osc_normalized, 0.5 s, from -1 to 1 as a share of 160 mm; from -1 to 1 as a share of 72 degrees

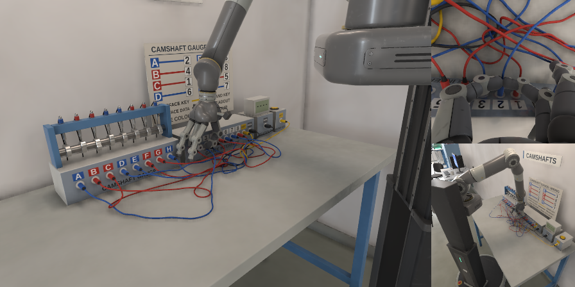R 496 -286 902, 8 5 -100, 51 86 9, 0, tips 0 -13 159, 30 95 176, 0 8 160, -30 95 176. Base. Camera 226 648 1255, 23 -92 -33, -97 -23 -4

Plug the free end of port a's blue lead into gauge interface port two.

[0.000, -0.001, 0.016, 0.000, 0.000, 0.000, 0.60, 0.000, -0.151, 0.030, 0.000, 0.170, -0.103, 0.000, 0.186, 0.040, 0.000, 0.169, -0.104, 0.000, 0.000, 0.000]
